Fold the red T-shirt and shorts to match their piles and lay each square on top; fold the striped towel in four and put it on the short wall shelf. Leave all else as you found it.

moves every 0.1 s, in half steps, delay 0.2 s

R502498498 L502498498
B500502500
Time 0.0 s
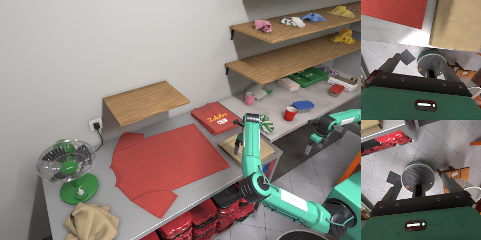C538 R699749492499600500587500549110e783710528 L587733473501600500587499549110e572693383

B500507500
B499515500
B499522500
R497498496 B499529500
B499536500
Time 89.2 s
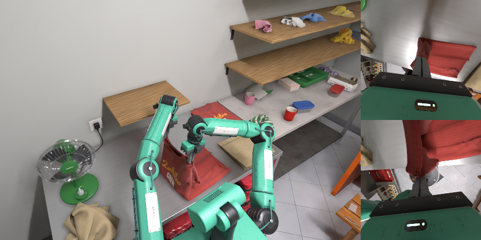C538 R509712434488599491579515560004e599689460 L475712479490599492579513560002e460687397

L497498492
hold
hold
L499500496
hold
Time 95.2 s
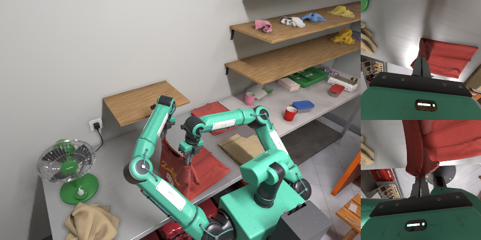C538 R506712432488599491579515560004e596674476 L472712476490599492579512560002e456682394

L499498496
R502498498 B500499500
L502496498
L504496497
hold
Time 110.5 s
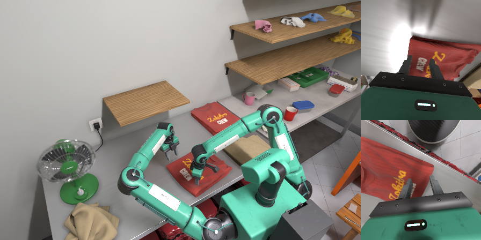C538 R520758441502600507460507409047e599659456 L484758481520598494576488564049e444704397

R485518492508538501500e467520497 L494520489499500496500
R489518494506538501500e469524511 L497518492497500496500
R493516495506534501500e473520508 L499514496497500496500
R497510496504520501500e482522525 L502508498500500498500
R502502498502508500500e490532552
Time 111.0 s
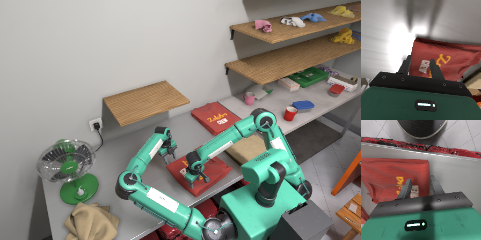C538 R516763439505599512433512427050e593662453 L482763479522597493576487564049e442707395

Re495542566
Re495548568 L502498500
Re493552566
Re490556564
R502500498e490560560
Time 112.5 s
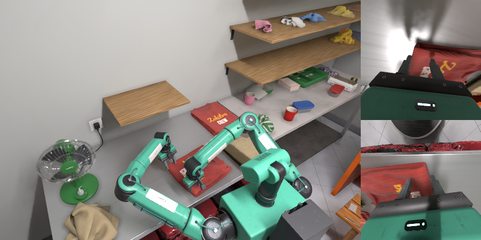C538 R516771439506599514425514436050e586688480 L482772479524597493575486564049e440711395

R502514498 L500514498e501502504
R502518500 L500518498
R502518500 L502516498
R500516498 L502516498
R499516496 L502516498
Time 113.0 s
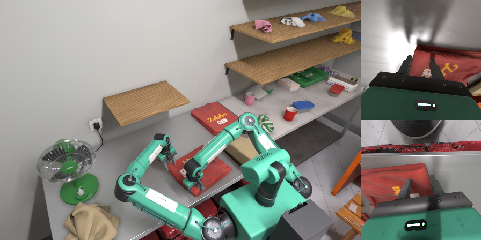C538 R516775439506599514425514436050e585689480 L482775479524597493575486564049e440711395

R500518498 L500516498
R502518498 L500516498
R502516500 L500516500
R502514498 L502516498
R502510498 L502510498
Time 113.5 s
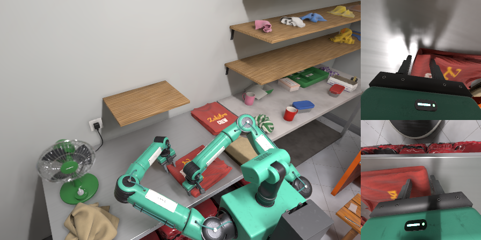C538 R515780438506599514425514436051e583692480 L481781478524597493575486564050e439714395

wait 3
R502504500
R502506500
hold
hold
R502506502500502500494 L502504500498500500495
R504506501500502500489 L504504501498500500489
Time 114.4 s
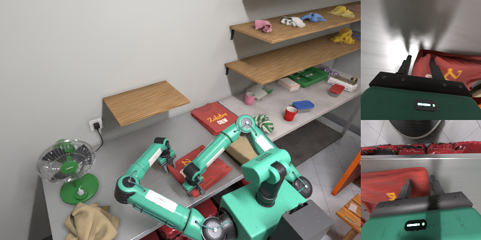C538 R515781438506599514425514436050e582692481 L481781478524597494575485564050e439715395

R505506503502500500500
R504504501500500500494 L504504499500500502494
R504506501500500500500 L504504499
R504506501500500502494 L504506501498500500495
R504506501
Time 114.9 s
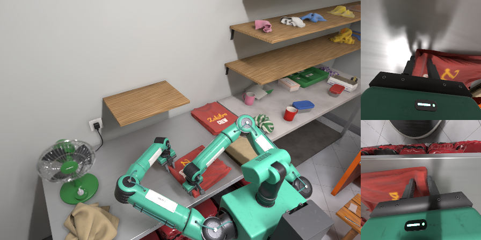C538 R516781439507599514424514436034e582692480 L482781479524597494575485564033e439715396

R504506501498500500493 L504506499498500500493
R507506503 L504506501
R505508503498500502493 L504508501498500502493
L506508501
R504508501500498500493 L506508501498500500493
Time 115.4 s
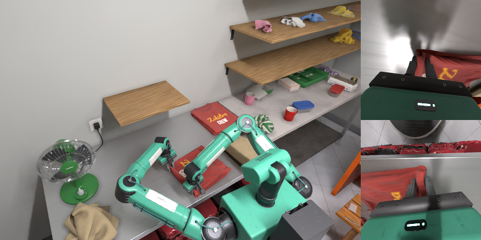C538 R516781439506599514424514436019e583692481 L482781479524597494576486564018e440715397

R506508501 L504508501
R504510501500500500495 L504508501500500500494
R507510503 L507508503
R507510503498500500495 L506510501498500500495
R507510503498500500495 L506510501498500500495
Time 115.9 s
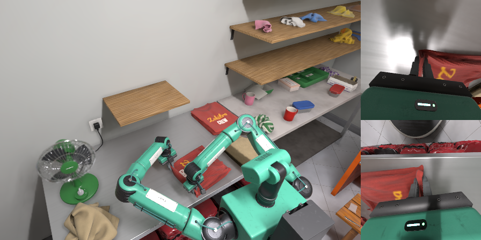C538 R517781440506599515424514436011e583692481 L483781480524597494575485564010e440715397

R507510503
hold
L504510499
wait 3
R507496503497500505500 L506496501497500505500
R509484505495500507500 L509484505493500509500e516480522
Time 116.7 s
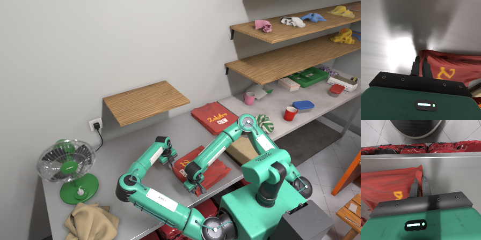C538 R517781440506599514424514436009e584692482 L483781480524597493575486564008e440715398

R511474508493500509500 L513476506491500510500e520474525
R513468506493500509500 L513468506493500509500
R513466506493500509500 L511466506493500509500
R511468506493500507500 L511466506493500507500
R513466508495500505500 L513468508495500507500
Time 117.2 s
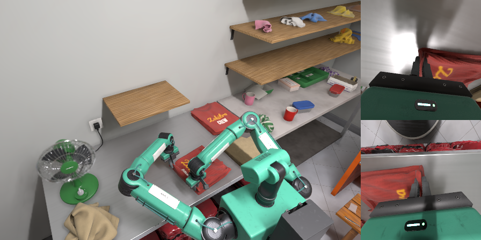C538 R519776442500600509424506436008e593690487 L485776482517598488576494564008e445709403

R516466510497500505500 L516466510497500505500
R518462511 L518460513
R523458515 L523458515
R523458518 L523458517e522478521
R525458518 L525458518
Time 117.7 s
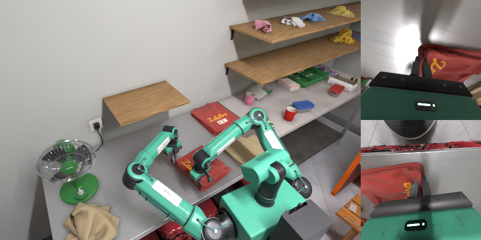C538 R523766445495600506424500435008e602687490 L489766485514598484576500565008e449704408

R525460518498500500500 L525460518
R525460518 L527460518
R528460520 L528460520
R530458521 L530458521
R532458523 L532456523
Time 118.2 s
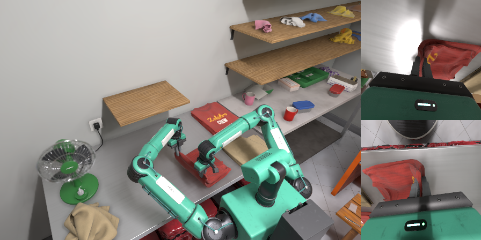C538 R528756449495600505424500435008e610684492 L494757489514598484576500565008e454700412

R532458523 L532458525
R532458525 L532460525500500502500e537480530
R532460525 L534460525
R534462525 L534460525
R535464527 L535462527
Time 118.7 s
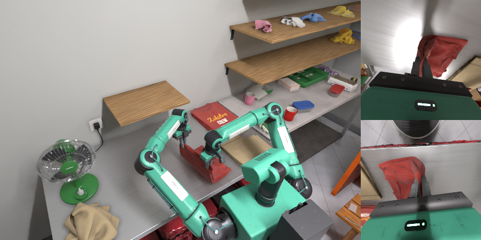C538 R536745456495600505424500435008e621681494 L502746496514598484576500565008e461695418

R535466529 L535466527
R537466528e545496503 L537468528
R537468528 L539470528
R539470528 L539470528
R539474530 L539472530
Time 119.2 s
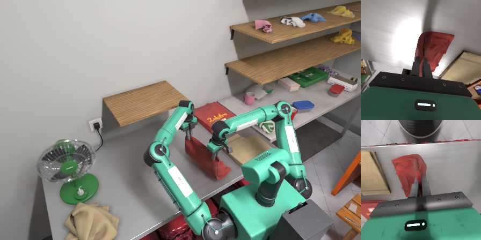C538 R545736464495600505424500435008e634680496 L511736504513598484576500565008e471692426

R540476532 L541476530e552496536
R540478532 L542478532e554496536
R539480528 L539480528e550502534
R525488516 L525490516e532504523
hold
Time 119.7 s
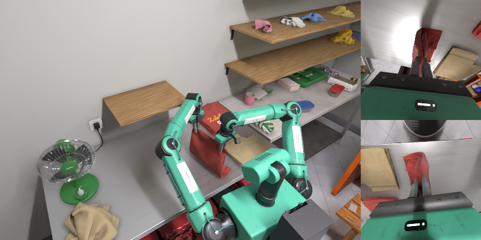C538 R555729473495600505424500435008e646681497 L522729512513598484576500565008e484690435

L498498498
hold
hold
hold
L499496496
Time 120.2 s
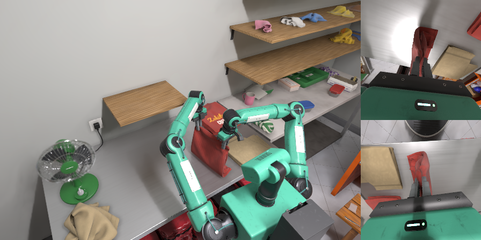C538 R558728475495600505424500435008e650682497 L525728515513598484576500565008e488690437

R500490498e498494500 L499490496e503496504
R500478498e498482500 L499478496e503484506
R502466498e498468502 L502464498e503472506
R501456496e498460502 L502454498e505462505
R499446496e496458501 L500446498e507458505
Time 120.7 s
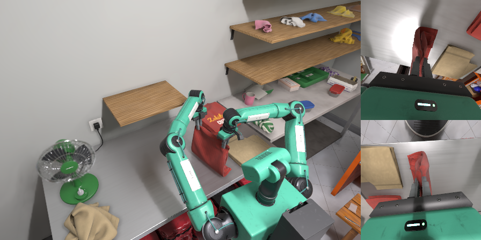C538 R559725475495600505424500435008e650678497 L525725515513598484576500565008e488686437

R500446498e496458501 L499448496e507460505
R500454498e498460502 L499454496e505462505
R500458498e498462502 L499458496e503462506
R500456498e498462502 L500456498e503464506
R500456498e498462502 L500456498e505464505
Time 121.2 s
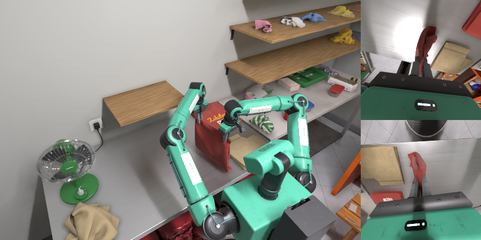C538 R559712475495600505424500435008e650666497 L525712515513598484576500565008e489674437

R499460496e498462502 L499458496e503464506
R501460496e498462502 L499458496e503464504
R502458498e498462502 L499458496e503464506
R500456498e498462502 L502456498e505462505
R500456498e496462503 L502456498e505462505
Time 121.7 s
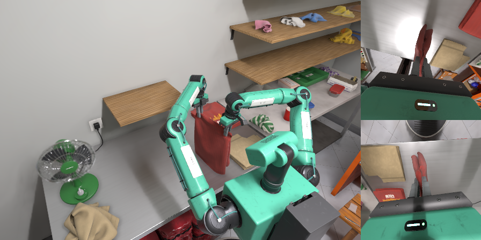C538 R559701475495600505424500435008e650655497 L525701515513598484576500565008e488663437

R499458496e496462503 L499458496e503464506
R499458496e496464503 L499460496e503464506
R500460498e498464502 L499462496e503466506
R502468498e499466504 L500468498e501468506
R502480498e499476506 L500480498e499478506
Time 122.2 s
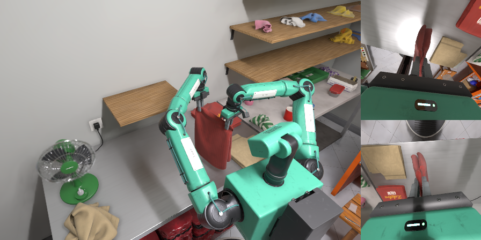C538 R558691475495600505424500435008e650646497 L525691515513598484576500565008e489654437

hold
R499498496
hold
hold
hold
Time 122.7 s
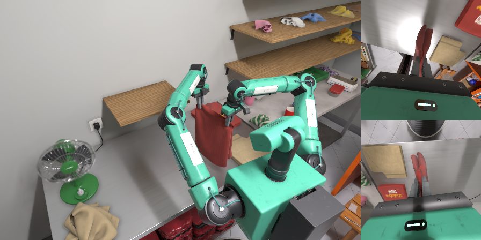C538 R558687475495600505424500435008e650641497 L525687515513598484576500565008e488649437

L501496496
hold
hold
hold
hold
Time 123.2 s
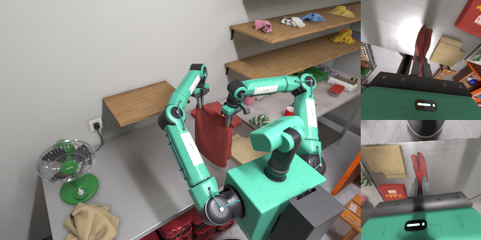C538 R559687475495600505424500435008e650641497 L525687515513598484576500565008e488649437

hold
hold
hold
hold
hold
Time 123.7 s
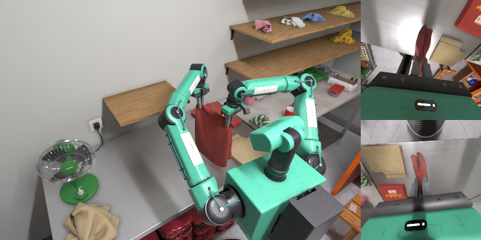C538 R559687475495600505424500435008e650641497 L525687515513598484576500565008e488649437

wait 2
B501496500
B502486501
B504474503
B506463505
B508453505
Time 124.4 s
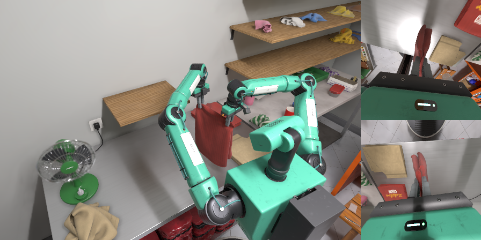C538 R560687476496600505424500435008e654641501 L526687516514598485576499565008e492649440

B509445506
B510439507
B510436507
B510436507
B510438507
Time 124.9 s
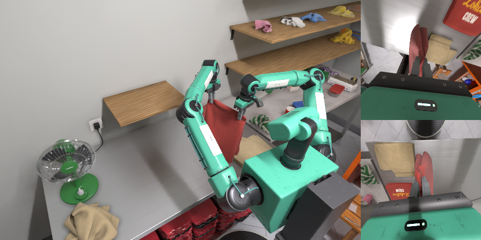C538 R582687493495600505425500433008e676641520 L548687532514598485575500566008e515649455

B509442506
B508449505
B507458505
B505468504
B503480502
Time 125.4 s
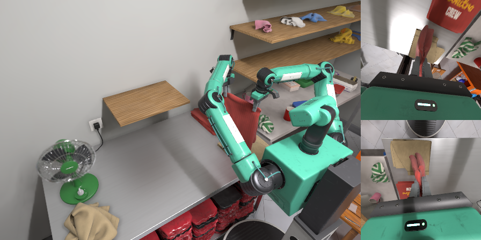C538 R604687510495600505427499432008e693641536 L568687548514598485573500568008e534649468

hold
hold
hold
hold
hold
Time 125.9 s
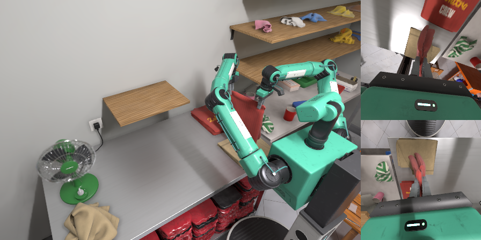C538 R609687515495600505427500431008e699640542 L574687553514598485573500569008e541648473

hold
hold
hold
hold
hold
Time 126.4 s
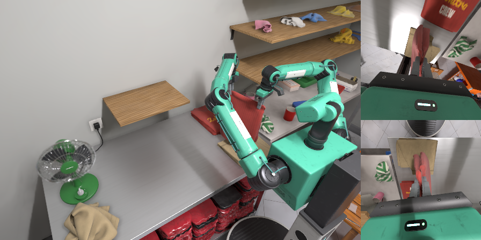C538 R610687515495600505427500431008e700641542 L574687553514598485573500568008e541649473

hold
hold
hold
hold
hold
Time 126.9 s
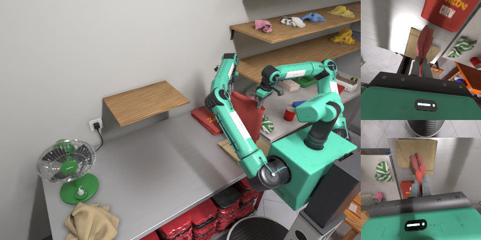C538 R610687515495600505427500431008e700641542 L574687553514598485573500569008e541649473

hold
hold
hold
hold
hold
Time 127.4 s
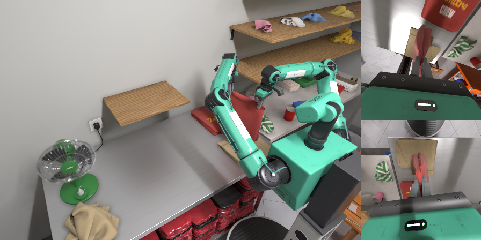C538 R610687515495600505427500431008e700641542 L574687553514598485573500569008e541649473

hold
hold
hold
hold
hold
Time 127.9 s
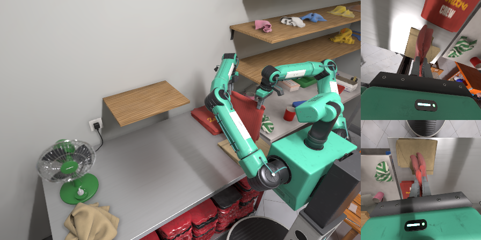C538 R610687515495600505427500431008e700641542 L574687553514598485573500569008e541649473

hold
hold
hold
hold
hold
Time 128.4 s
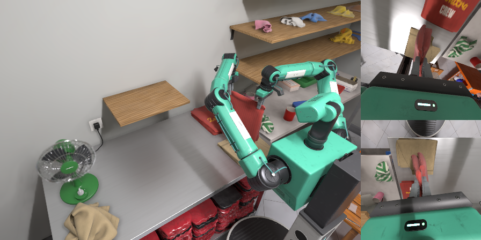C538 R610687515495600505427500431008e700641542 L574687553514598485573500569008e541649473

hold
hold
R514498514502488500500 L499498496502488500500
R529500530504476497500 L497498494504476497500
R534500537504472497500 L495498495504470497500
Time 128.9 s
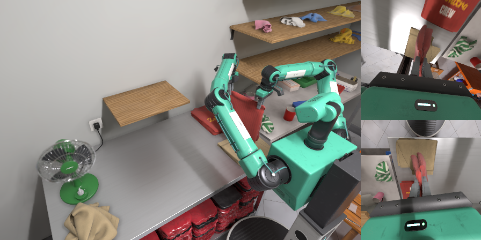C538 R610687515495600505428500431008e700641542 L574687553514598485572500569008e541649473

R531498540504472497500 L495496495504470497500
R525498541504470497500 L495496495506472497500
R523498539506470497500 L495498495506472497500
R519498540506472497500 L493498495504470497500
R515498540506472497500 L493498495504470497500
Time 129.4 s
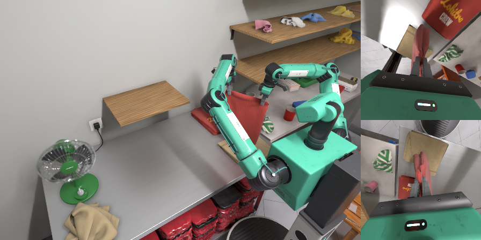C538 R618687527496600507449504414008e708647546 L573687553519598494552495586008e536647468

R513498540504472497500 L493498495506472497500e487492482
R508500539506472497500 L493498495508472497500
R504498540510472498500e507510505 L491496497510472496500
R502498538512472500500 L491496497512474498500
R499498541512474500500 L489496496512474500500
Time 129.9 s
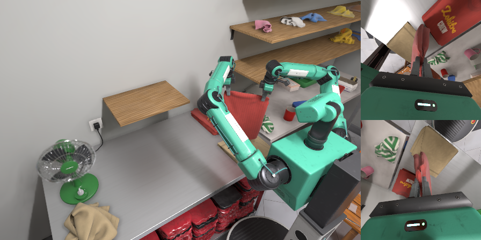C538 R621687539496599512475511404008e713653548 L571687552522597506524489596007e530644461

R497498543512474500500 L489498496512474500500
R493498546514474500500 L489498496514474500500
R491498546514474500500 L489498496514474500500
R491498544514472500500 L489496496512474500500
R489498546512472500500 L489496498512474498500e496484476
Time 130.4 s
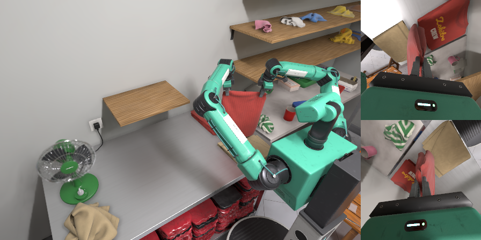C538 R620687551492597521497521402008e714656549 L569687552519596521503478598007e526641455

R488498549512474500500 L492496499514472500500
R486498549514474502500 L494498499514472500500
R484496549517476503500 L494498501514476502500
R482496550517478505500e501510504 L493496505517480503500
R480498552519482507500e503510504 L494498511519482507500
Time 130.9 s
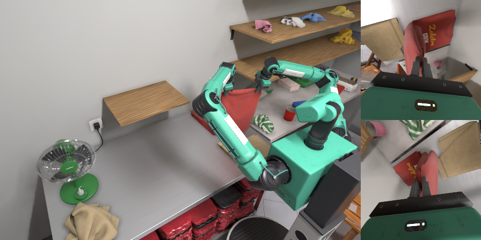C538 R617687564485594530521533408008e714659551 L566687552513593536479467592007e525637447

R480498554522484509500e503514506 L493498517522482509500
R479500556522484509500e503516506 L492500524522484509500
R479502556522484509500 L488498528522484509500
R476502554520484509500 L487500531520484509500
R476498553520484509500 L487498533520486509500
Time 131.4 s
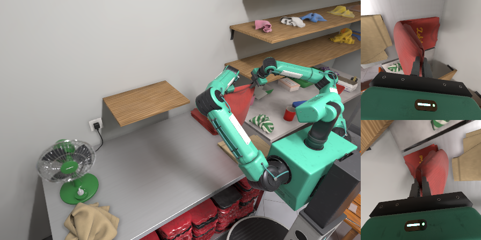C538 R611687581472585544533552421008e716663552 L563687559498584554467448579007e529630443

R476500551520486509500 L485500533520486509500
R474500551520486511500 L485500535520486509500e524494520
R472500551520486511500 L483498535520486509500e512506524
R472500551520488509500 L481500535520488509500e503516528
R472500551518492509500 L479500536518492509500e494522527
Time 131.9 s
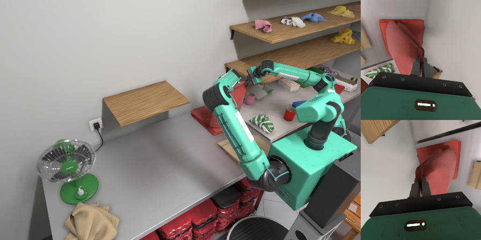C538 R604688595460575553537566435008e716668554 L560688568485574566463434566007e535628446

R472500549516496510500 L479500536518498509500e496522527
R474500549516500510500 L480500540515500508500e493528530
R474500549516500510500 L478500542515500508500e489536532
R474498551516500510500 L475500547516500510500e493534534
R474500551516500510500 L475500547516500510500
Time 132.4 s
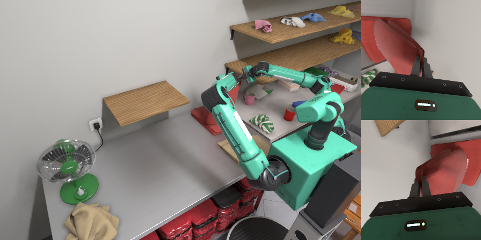C538 R596688610451562562534578448008e712673556 L554688580476561576466422552007e534634454

R474500549516500510500 L474500549516500510500e496536537
R475500547514500510500 L474500549513500508500e488548538
R475500545513500508500 L474500549513500508500
R475500543513500508500 L471500547513500508500
R476500540513500508500 L473498547513500508500
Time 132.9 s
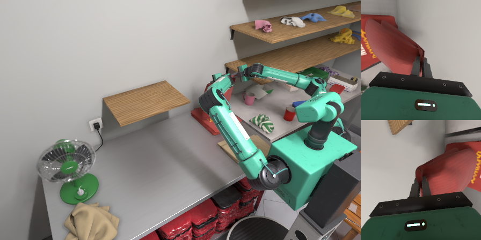C538 R589689625447550569527587458008e706677558 L547689594471549582473413542007e533643462

R476498540511500508500 L473498547513500508500
R476500540511500508500 L473500547513500508500
R478500538511500506500 L475500545511500506500
R487498520509500505500 L484500527
R497496505 L495496505504500501500
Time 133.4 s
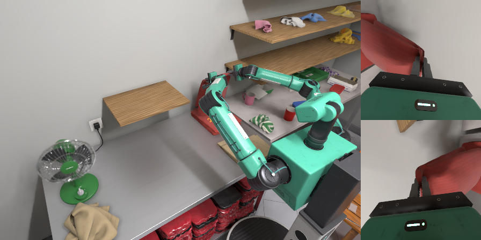C538 R583690635444540573522592466008e700681560 L540690607468539586479408534007e534650469

hold
R501494494
hold
hold
L498500498
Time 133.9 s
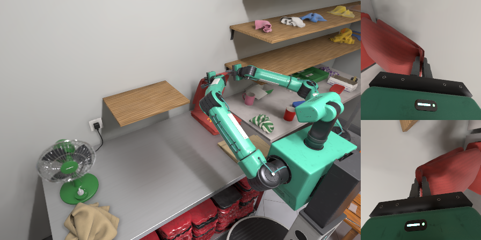C538 R582690637444537574520593469008e698682560 L539690609468537587479407532007e535652471

R497496496
hold
hold
hold
hold
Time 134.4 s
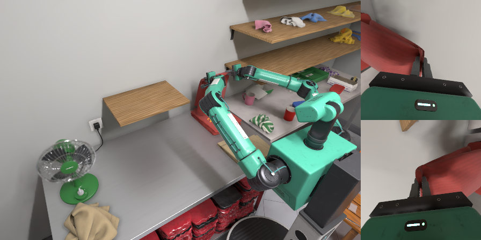C538 R582690637444537574520593469008e698682560 L538690609468537587479407532007e535652471

hold
hold
hold
hold
hold
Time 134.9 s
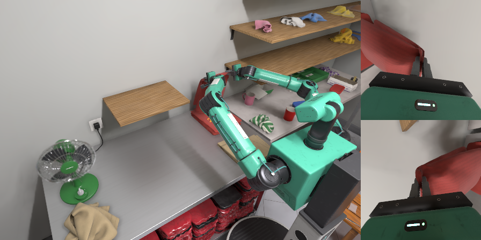C538 R582690638444537574520593469008e698682560 L538690609468537587479407532007e535652471

hold
hold
hold
hold
hold
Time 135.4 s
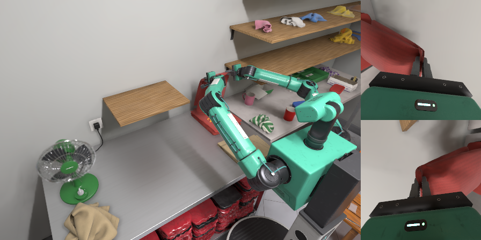C538 R582690638444537574520593469008e698682560 L538690609468537587479407532007e535652471

hold
hold
hold
hold
hold
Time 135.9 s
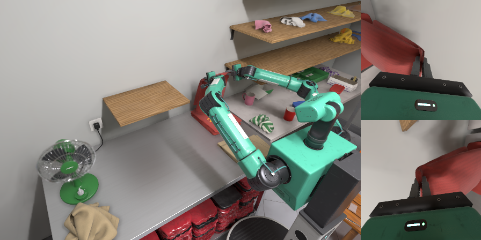C538 R582690638444537574520593469008e698682560 L538690609468537587479407532007e535652471

hold
hold
hold
hold
hold
